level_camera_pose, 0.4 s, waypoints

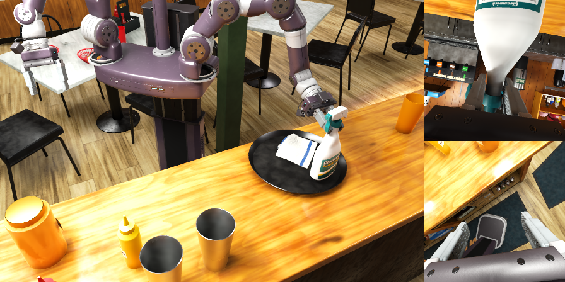R -519 539 944, 15 92 -37, -99 14 -5, 94. L 389 629 859, 35 34 -87, 93 0 37, 33. Camera 1802, 0 62 78, 100 0 0
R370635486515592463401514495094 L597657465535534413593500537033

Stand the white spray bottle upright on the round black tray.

L597659464536534413593500538000
